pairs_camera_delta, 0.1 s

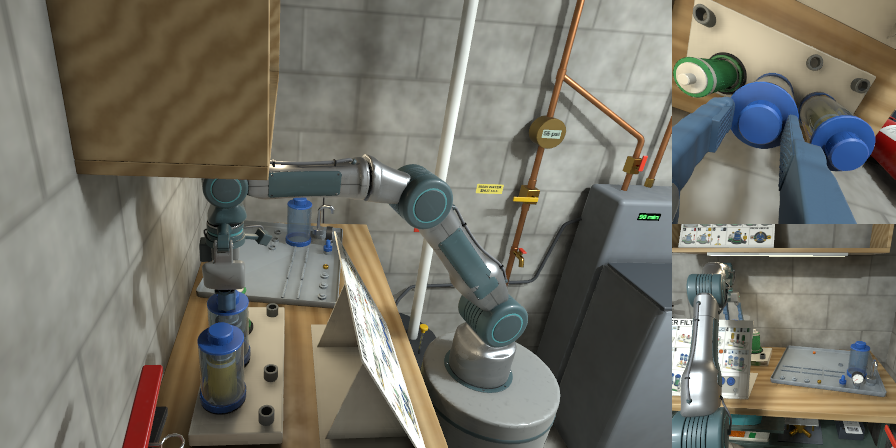R -210 151 881, -8 90 43, 18 43 -88, 53. Base. Camera 720, 7 -90 -42

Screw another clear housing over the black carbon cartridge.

position x=+11 y=-1 z=+5 rotation rx=+2.3 ry=-25.3 rz=-11.8 | base forward=+0 left=+0 turn_left=+0.0
